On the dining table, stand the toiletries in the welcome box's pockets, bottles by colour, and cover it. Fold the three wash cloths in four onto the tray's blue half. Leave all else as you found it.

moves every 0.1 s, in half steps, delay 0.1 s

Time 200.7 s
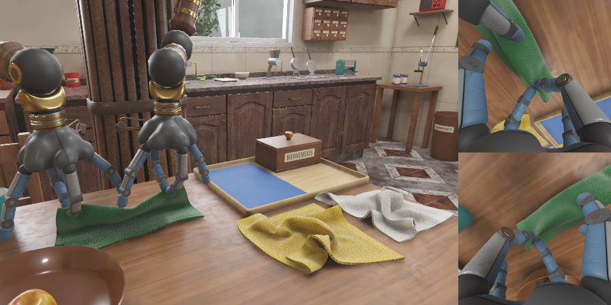C518 R418577399504600504569500427004t500487676i615500677m500510674r384500677e331476449 L465577425496600496431500573002t500513675i616500677m500491673r384500677e459494531

R488518522 L487518524e518508517
R489516524 L489516524
R487514524 L489514526
R487512526 L487514526
R487512526 L487512526
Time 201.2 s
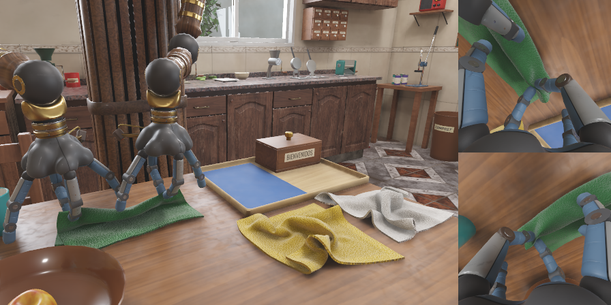C518 R415582405504600504569500427004t500487676i615500677m500510674r384500677e328477453 L461582431496600496431500573002t500513675i616500677m500491673r384500677e464497537

R485510525 L486510527
R486508527 L486508527
R486508527 L486508527
R486508527 L486510529e541508515
R486508527e483486493 L486510529e557508511
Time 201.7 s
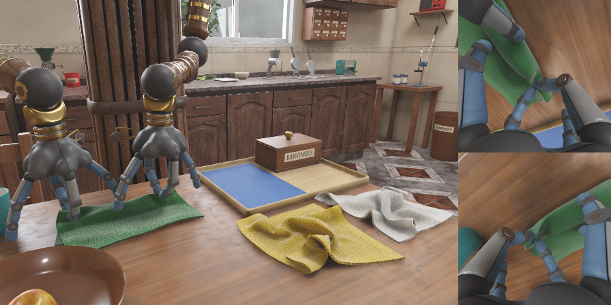C518 R411585412504600503569500427004t500487676i615500677m500510674r384500677e324476457 L457585437496600496431500573002t500513675i616500677m500491673r384500677e471499543

R486508527e481476478 L488508528e578506502
R487508524e485482486 L489506524e589502493
R489506518 L492506523e580498486
R494502515 L495504519e552498491
R495500511 L494502513e522498496
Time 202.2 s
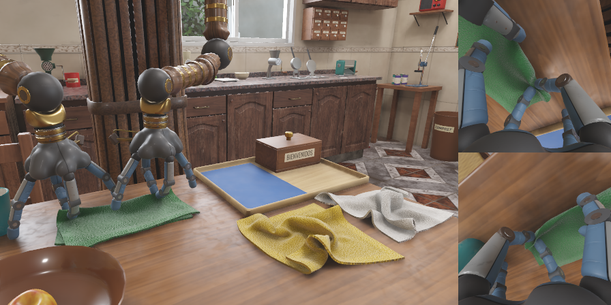C518 R407588418504600503569500427004t500487676i615500677m500510674r384500677e320472456 L454588443496600496431500573002t500513675i616500677m500491673r384500677e493500543

R496500507 L498500508
hold
hold
hold
Ri501500500
